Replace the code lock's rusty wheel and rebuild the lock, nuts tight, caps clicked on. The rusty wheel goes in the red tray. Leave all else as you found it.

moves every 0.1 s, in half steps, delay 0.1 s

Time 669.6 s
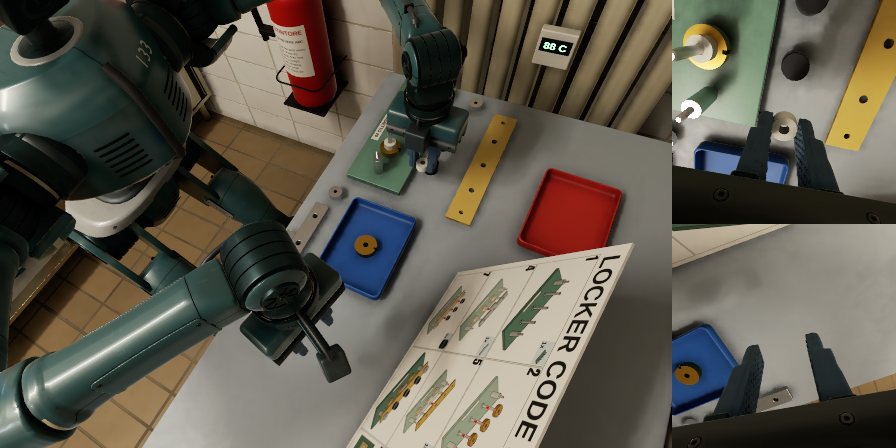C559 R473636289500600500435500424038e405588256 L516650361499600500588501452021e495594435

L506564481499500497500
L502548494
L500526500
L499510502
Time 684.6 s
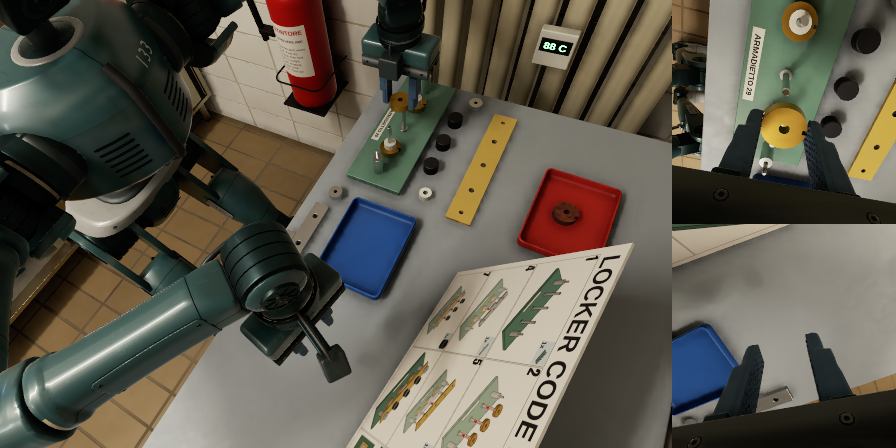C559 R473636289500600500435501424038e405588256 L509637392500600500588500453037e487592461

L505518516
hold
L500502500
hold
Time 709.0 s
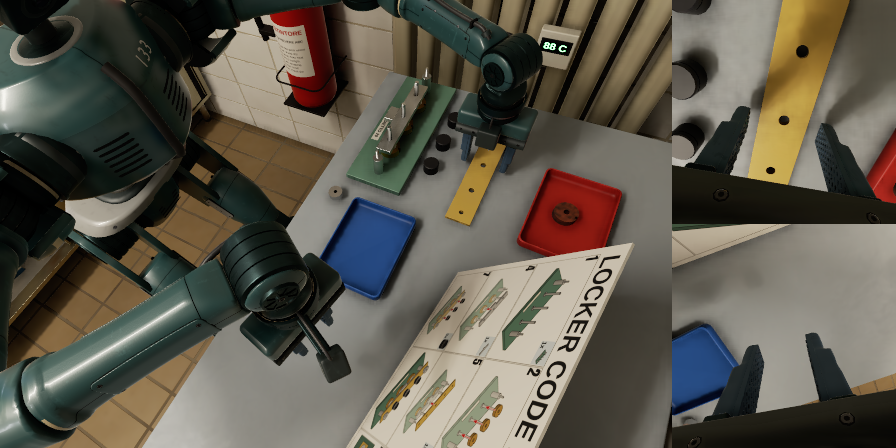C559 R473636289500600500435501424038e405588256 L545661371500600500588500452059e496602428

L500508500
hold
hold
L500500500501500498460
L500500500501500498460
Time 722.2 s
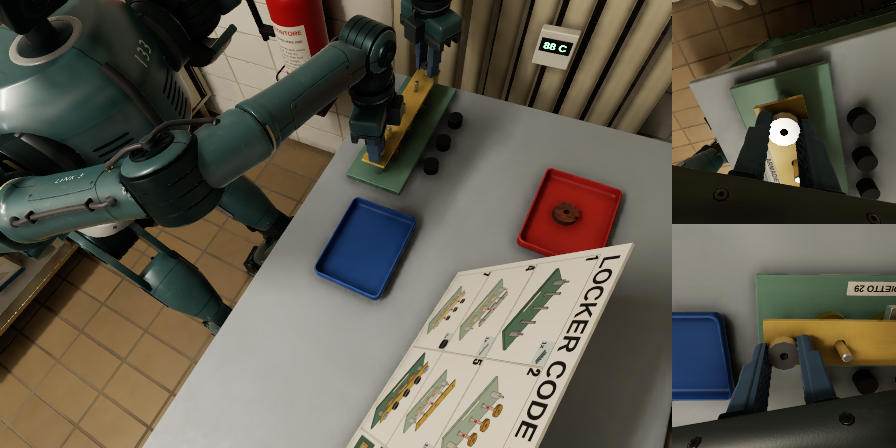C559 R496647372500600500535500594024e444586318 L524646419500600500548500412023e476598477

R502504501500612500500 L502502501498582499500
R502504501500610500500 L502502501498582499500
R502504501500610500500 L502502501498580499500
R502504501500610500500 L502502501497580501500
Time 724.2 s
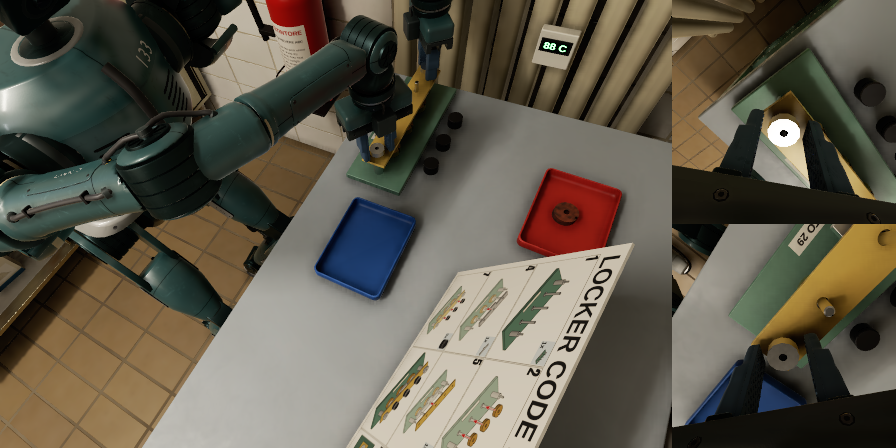C559 R497648372500600500586500551036e443584319 L524646419500600500528500404036e476599477

R501500498500392500500 L500500500502388501500e501492498
R501500498500392500500 L500500500502390501500
R500500500500390500500 L500500500500390500500
R500500500500390500500 L500502500500390500500
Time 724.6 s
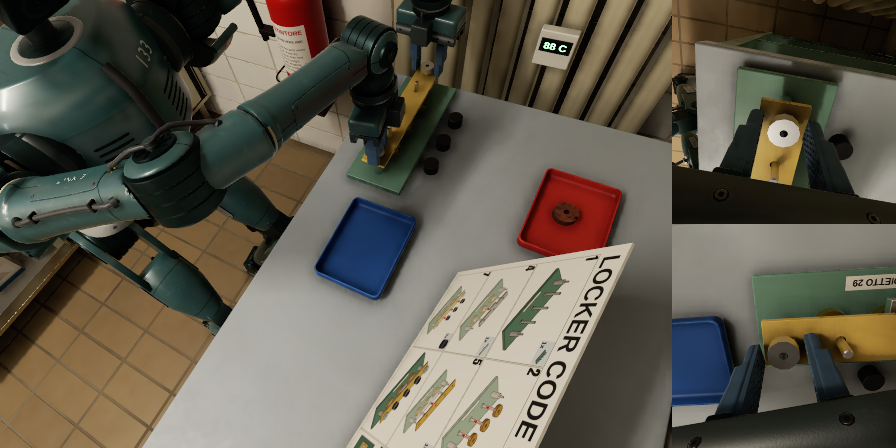C559 R496648371500600500512500599036e444587318 L524646419500600500594500466036e476598477

R500500500500392500500 L500500500502390501500
R500500500500390500500 L500500500502390501500
R500500500500390500500 L500500500502390501500
R500500500500390500500 L500500500500388500500e501494498
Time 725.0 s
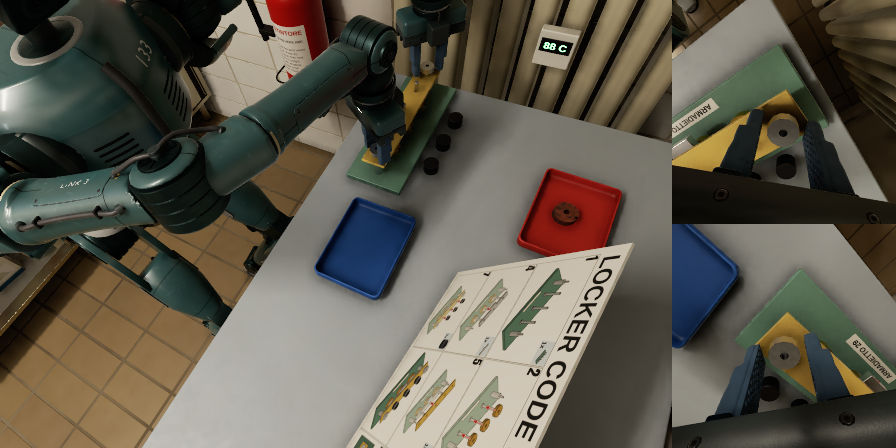C559 R496648372500600500444500583036e444589317 L524646419500600500593500536036e476599477

R499500502500392500500 L500498500500390500500
R500500500500392500500 L500498500500390500500
R500500500500390500500 L500500500502390501500
R500500500500390500500 L500502500502390501500
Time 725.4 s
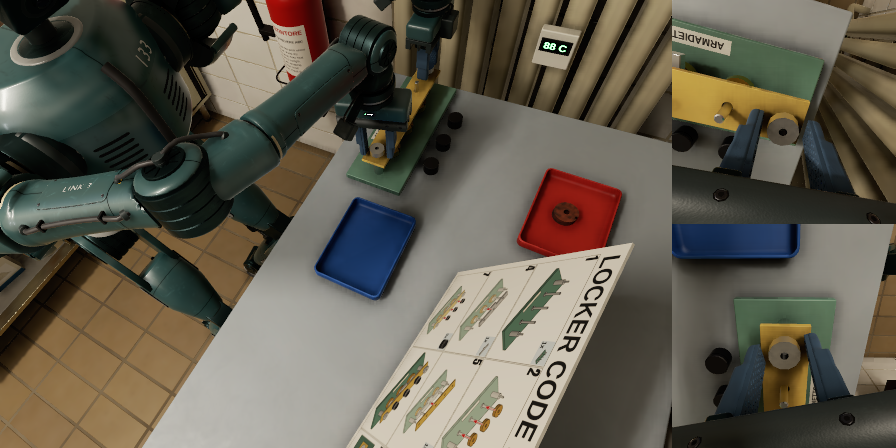C559 R497648372500600500400500505036e445591317 L524646419500600500527500596036e476598477

R500500500500392500500 L500502500502390501500e501492498
R500500500500392500500 L500500500500388500500
R500500500500392500500 L500498500500390500500
R500500500500390500500 L500500500500390500500
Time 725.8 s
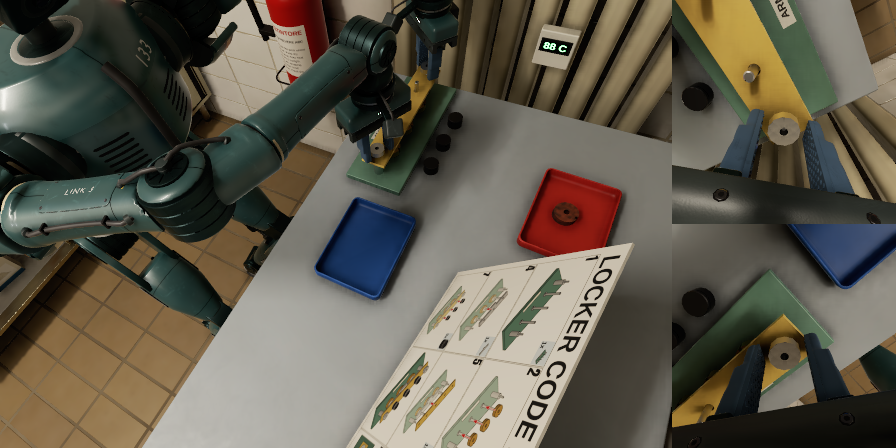C559 R497648372500600500421500439036e445592316 L524646419500600500456500590036e476597477

R500500500499390502500 L500500500502390501500
R500500500499392502500 L500500500502390501500
R500500500500390500500 L500500500502390501500
R500500500500390500500 L500500500500390500500e497492501
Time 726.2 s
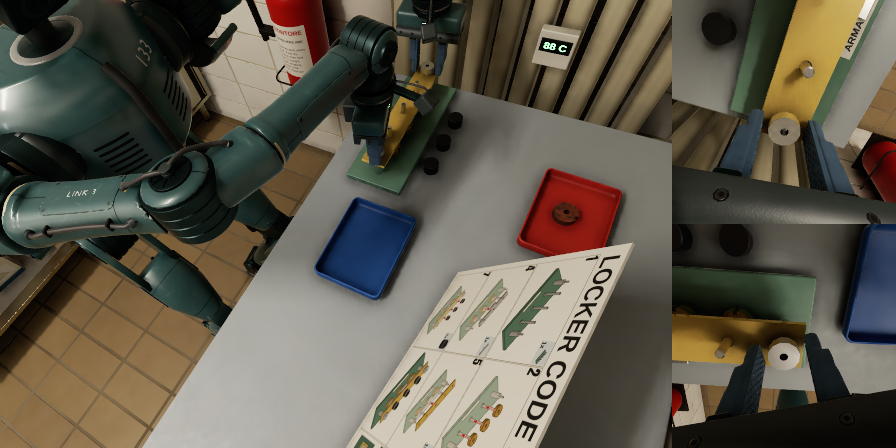C559 R497647372500600500490500400036e445593317 L524646419500600500404500529036e476598477

R500500500500398500500 L500500500501398498500
R500500500500436500500 L500500500501434498500
R500500500500478500500
L500500500
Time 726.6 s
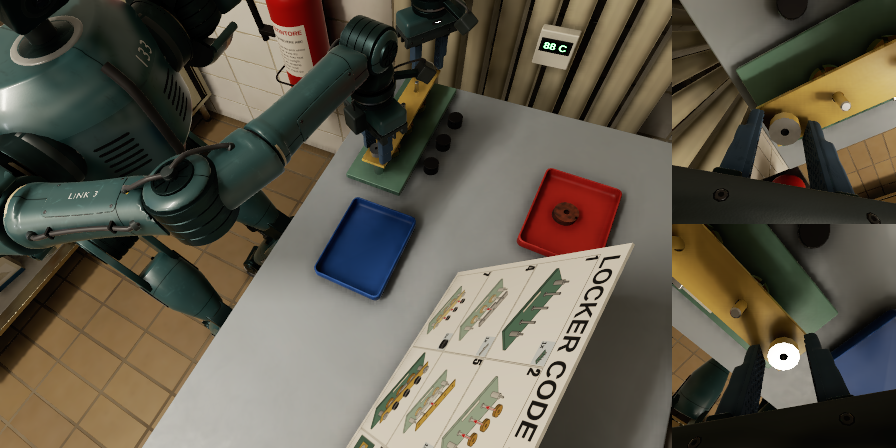C559 R497647372500600500555500417036e445594316 L524646419500600500408500462036e476597477

hold
R498500499500500500464 L500500500500500500464
L500500500
hold
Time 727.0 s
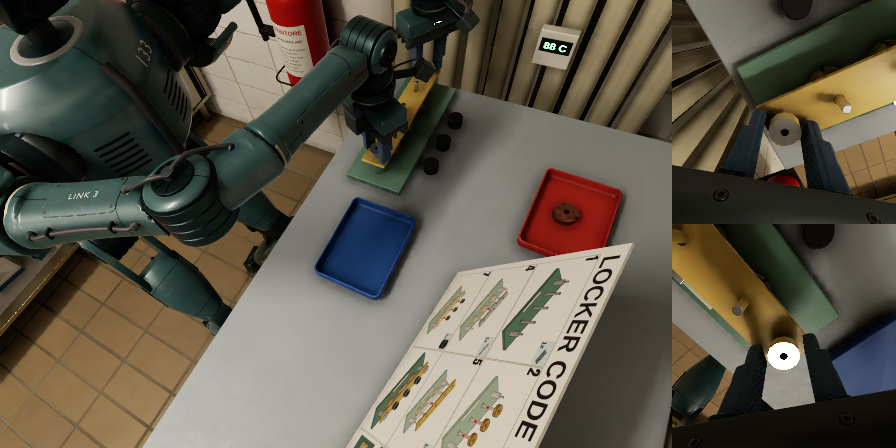C559 R496647372500600500557500418029e445594316 L524646419501600500408500460028e476597478

hold
R502500501498508499500 L500500500500508500500
R502500501498544499500 L500500500500544500500
R502500501501582498500 L500500500500582500500
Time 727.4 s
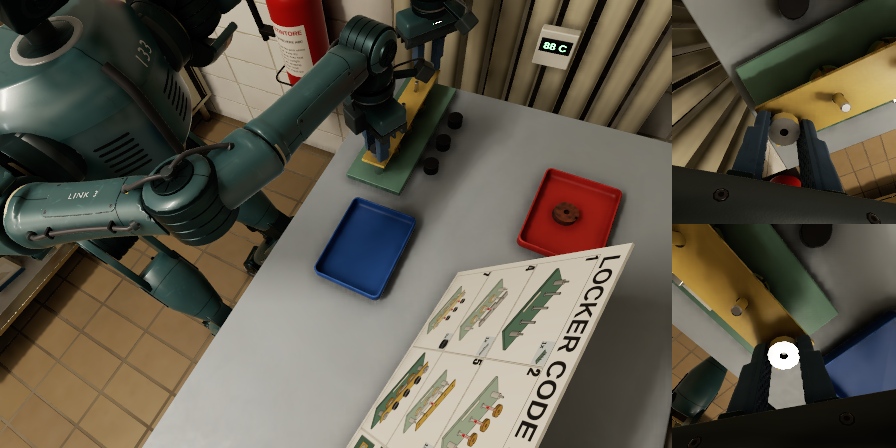C559 R496647372500600500552500414024e445594316 L524646419500600500406500466025e476597478

R502500501501600498500 L500500500500600500500
R502500501500606500500 L500500500499606502500
R502500501500604500500 L500500500499606502500
R502500501501606498500 L500500500498606499500e501494498
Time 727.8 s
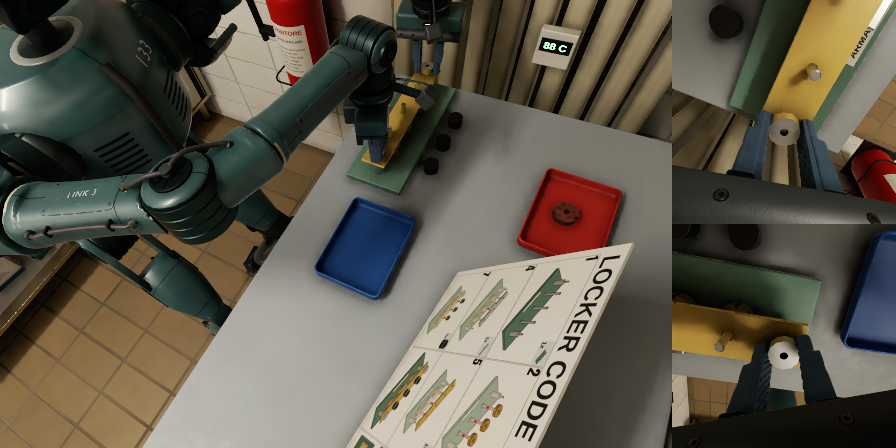C559 R496647372499600500481500402024e445593317 L524646419500600500408500539025e476598477

R502500501501606498500 L500500500497604501500
R503500499500604500500 L500500500497604501500
R501500498500604500500 L500500500498606499500
R501500498500604500500 L500500500498606499500
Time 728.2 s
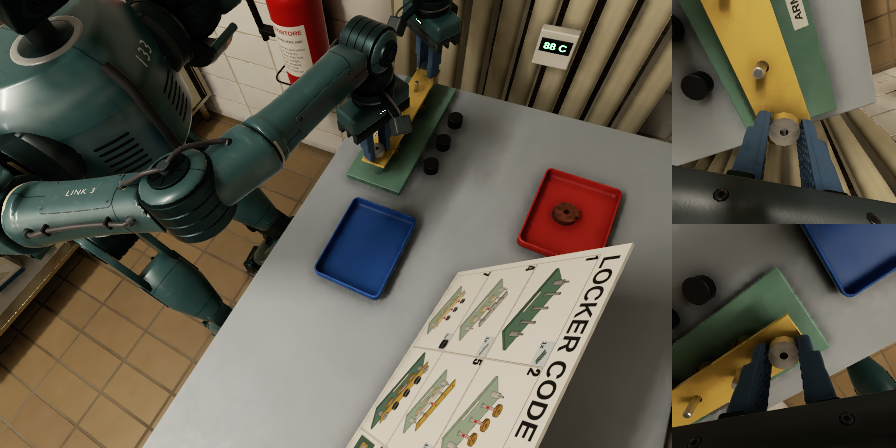C559 R496648372499600500417500444024e445593317 L524646419500600500463500593025e476598477

R501500498498602499500e497486501 L500500500498604499500
R501500498498604499500 L499500502498604499500
R501500498500604500500 L499500502498606499500
R501498498500604500500 L499500502497604501500e497494501
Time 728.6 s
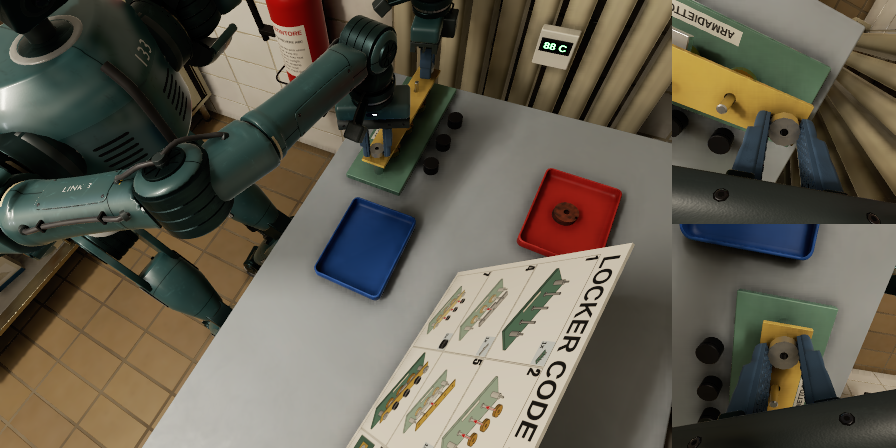C559 R496648372500600500404500527024e445590317 L524646419500600500548499588025e476599477

R501498498500604500500 L499500502497604501500
R500498500498604499500 L499500502497604501500
R500498500498604499500 L499500502497606501500
R500498500500606500500 L499500502499606502500
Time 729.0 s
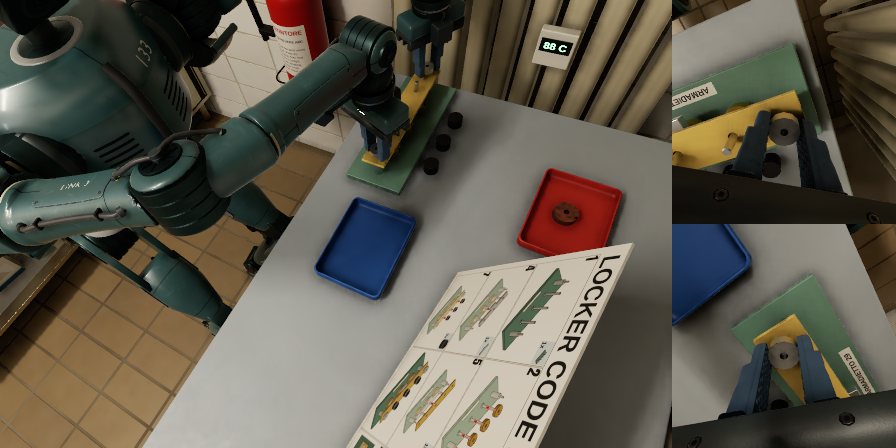C559 R496648372500600500443500582024e444589317 L524646419500600500593500537025e476598477

R500498500500604500500 L499500502500604500500
R500498500500604500500 L499500502498604499500
R500498500500602500500 L501500503499604502500e501494498
R500498500500604500500 L501500503500606500500
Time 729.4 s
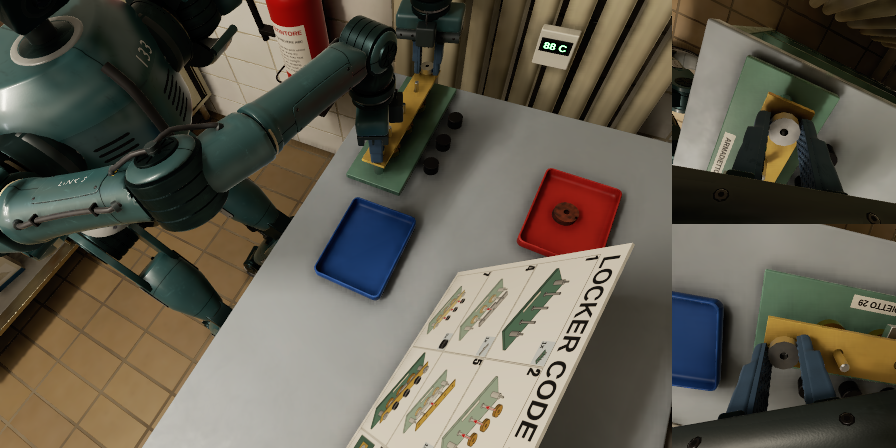C559 R496648372500600500517500599024e444587317 L524646419500600500592500461025e476599477

R500498500500604500500 L501500503498604499500
R500498500500604500500 L501500503498606499500
R500498500500604500500 L501500503498604499500
R500498500500604500500 L502500501498604499500
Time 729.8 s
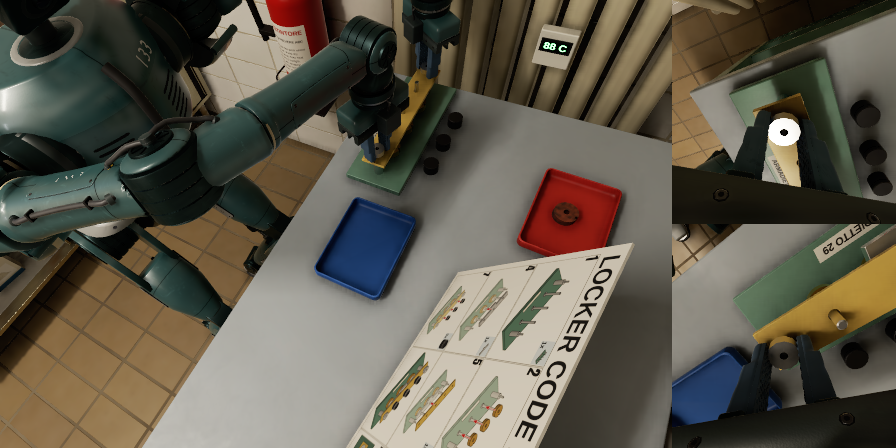C559 R496648371500600500581500559024e444585318 L524646419500600500537500407025e476599477

R500498500500604500500e496480507 L502500501498606499500e499496502
R500498500500604500500 L502500501498604499500
R501498503500604500500 L502500501498604499500
R501498503500596500500 L502500501498598499500
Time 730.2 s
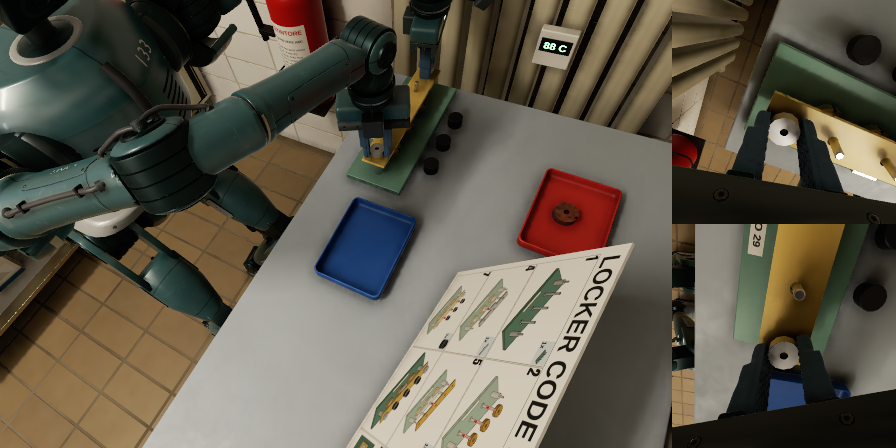C559 R496648371500600500599500485024e443582319 L524646419500600501461501408025e476599477

R502498501501560498500 L502500501497562501500
R502498501501522498500 L502500501497522501500
hold
R502498501500500500500
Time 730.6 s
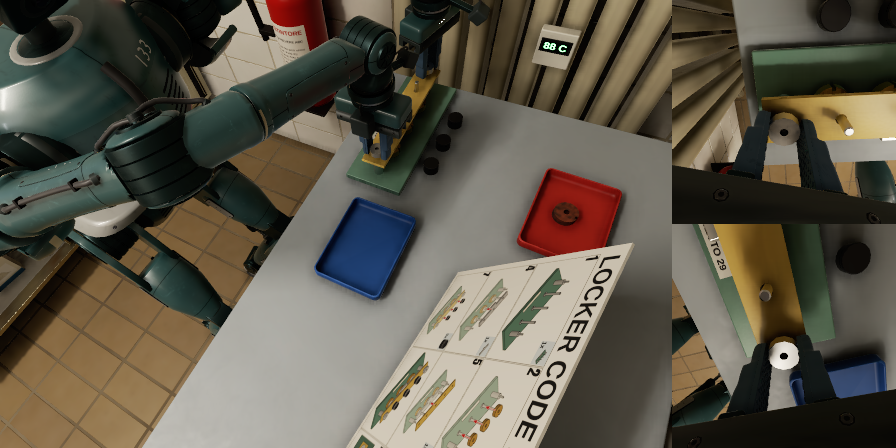C559 R496648371500600500587500450024e442580320 L524646419500600501429501429025e476599477

hold
hold
R502498501500486500512 L502500501498486499511
R502498501500468500500 L502500501498468499500
R500500500500436500500 L500500500500436500500e497492501
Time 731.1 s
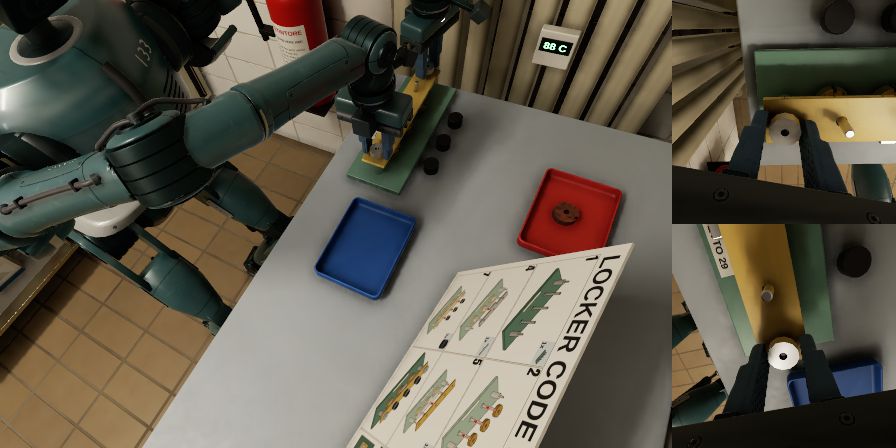C559 R497647372500600500590500456033e442580320 L524646420501600500434501425034e476599477

R498502499500408500500 L498498499500406500500
R498500499500394500500 L499498497500392500500
R500500500500390500500 L500502500499390502500
R500500500500392500500 L500502500502390501500
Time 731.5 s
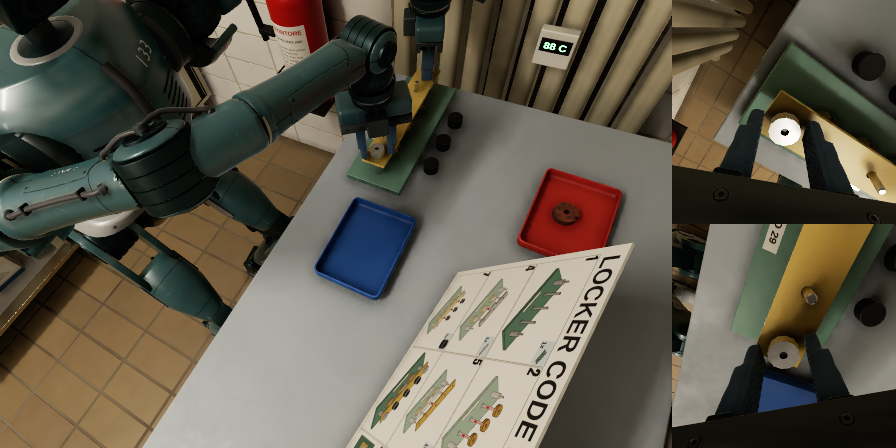C559 R496647371500600500597500523036e443583319 L524646419500600500498500400036e476599477

R500502500498392499500 L500500500502388501500
R500500500500390500500 L500500500500390500500e501496498
R500500500500392500500 L500500500500392500500
R500500500500392500500 L500498500502390501500
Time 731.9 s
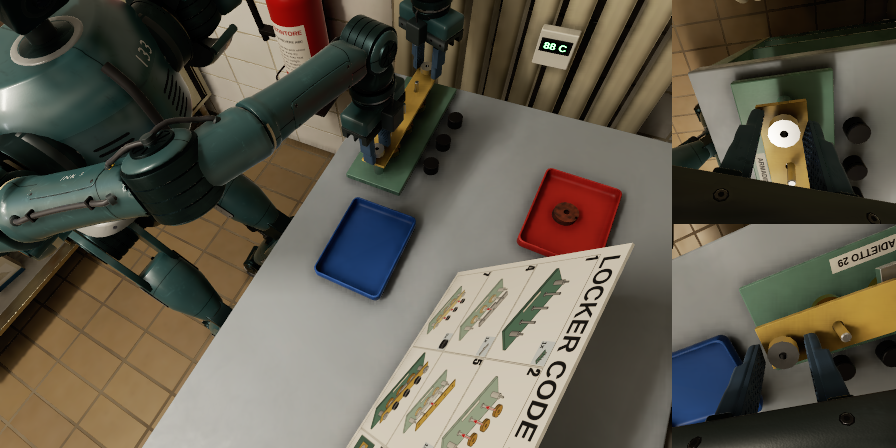C559 R497647372500600500550500587036e444585318 L524646420500600500572500430036e476599477

R498502499500390500500 L500500500502388501500
R500500500500390500500 L500500500502388501500e500498500
R500500500500390500500 L500500500500390500500
R500500500500390500500 L500500500500390500500
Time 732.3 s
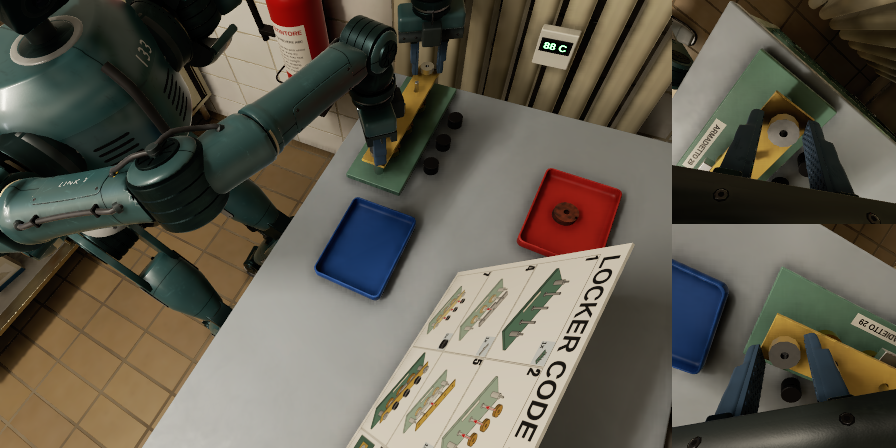C559 R496648372500600500461500592036e444588317 L524646419500600500599500516036e476599477

R500500500500392500500 L500500500502390501500e501496498
R500500500500392500500 L500500500502390501500
R500500500500392500500 L500498500500390500500
R500500500500390500500 L500500500500390500500
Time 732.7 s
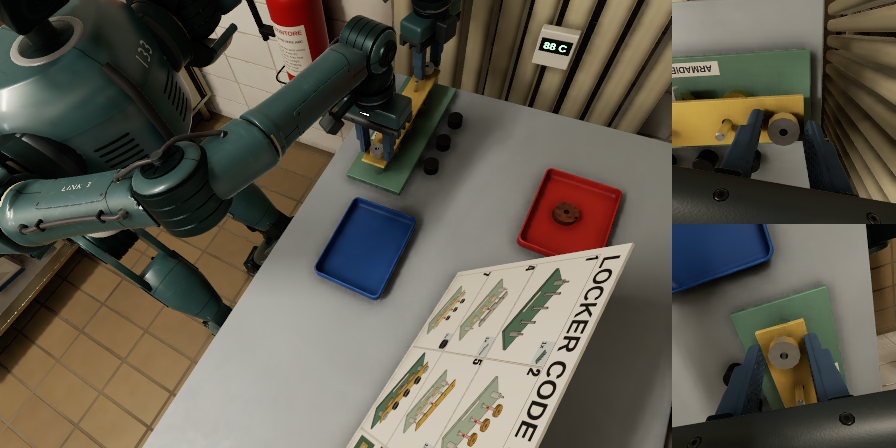C559 R496648371500600500410500545036e444590317 L524646419500600500563500578036e476598477

R500500500500390500500 L500500500502390501500
R500500500500392500500 L500500500502390501500e501492498
R500500500500392500500 L500500500500390500500
R500500500500390500500 L500500500500390500500
